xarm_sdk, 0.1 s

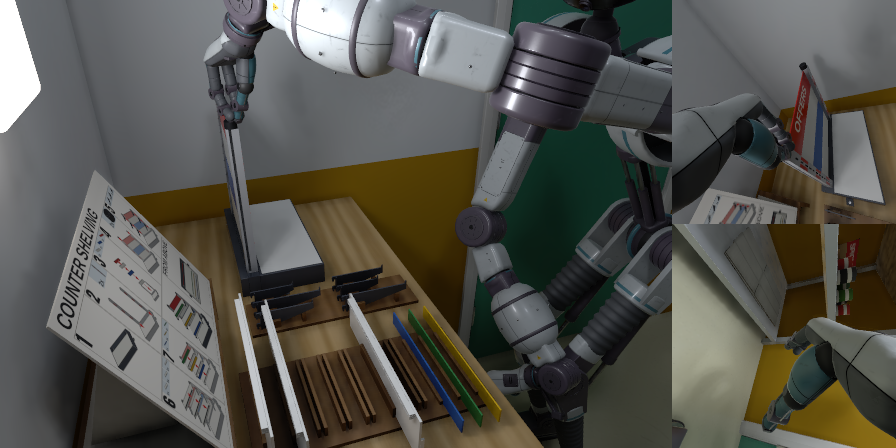R 232 -2 364, -10 -67 -73, 98 -18 3, 119, tips 21 -14 152, 30 130 154, 6 130 154. L 882 47 1258, 3 -3 -100, -61 79 -5, 0, tips 22 -54 152, 34 -62 154, 8 -57 149. Base. Camera 838 1021 1534, -13 -87 -48, -99 16 -3
right.set_servo_cartesian([231.8, -1.9, 364.1, 177.5, 42.7, 78.2])
right.set_gripper_position(850)
right.move_thumb(21.3, -13.6, 151.9)
right.move_index(29.9, 129.7, 153.6)
right.move_middle(5.8, 130.3, 154.5)
left.set_servo_cartesian([882.0, 46.8, 1258.4, -177.4, 0.2, -142.0])
left.set_gripper_position(0)
left.move_thumb(22.4, -53.5, 152.1)
left.move_index(34.1, -62.1, 154.2)
left.move_middle(8.2, -57.2, 148.8)
base.move(0.0, 0.0, 0.0)

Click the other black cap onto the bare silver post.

right.set_servo_cartesian([234.1, -1.8, 363.6, 177.8, 42.8, 78.4])
right.move_thumb(21.2, -13.5, 151.9)
right.move_index(30.0, 129.5, 153.6)
right.move_middle(5.7, 130.2, 154.5)
left.set_servo_cartesian([888.0, 48.9, 1229.0, -178.5, -1.0, -142.0])
left.set_gripper_position(3)
left.move_thumb(25.9, -83.8, 137.7)
left.move_index(29.1, -48.1, 147.7)
left.move_middle(7.0, -49.8, 146.9)
